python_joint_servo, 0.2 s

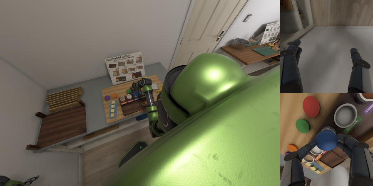R joints 33 0 108 37 -76 130, 493 -396 102, 14 4 -99, -94 -31 -14, 50, tips 0 -34 144, 12 33 146, -12 33 146. L joints 35 10 95 -39 -111 -75, 407 530 84, 11 8 -99, -86 50 -6, 126, tips 0 75 145, 12 -74 147, -12 -74 147. Torso joints 676. Base. Head -45 55. Camera 83 -50 871, 40 -40 -82, -70 -71 0
right.servo_j([0.581, 0.001, 1.883, 0.644, -1.327, 2.267])
right.gripper.move(0.050)
right.move_thumb(0.000, -0.034, 0.144)
right.move_index(0.012, 0.033, 0.146)
right.move_middle(-0.012, 0.033, 0.146)
left.servo_j([0.616, 0.174, 1.666, -0.677, -1.945, -1.314])
left.gripper.move(0.126)
left.move_thumb(0.000, 0.075, 0.145)
left.move_index(0.012, -0.074, 0.147)
left.move_middle(-0.012, -0.074, 0.147)
torso.move(0.676)
base.move(0.000, 0.000, 0.000)
head.move(-0.780, 0.964)

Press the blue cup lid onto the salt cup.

right.servo_j([0.585, -0.001, 1.878, 0.643, -1.324, 2.260])
right.gripper.move(0.035)
right.move_thumb(0.000, -0.004, 0.135)
right.move_index(0.012, 0.006, 0.139)
right.move_middle(-0.012, 0.005, 0.138)
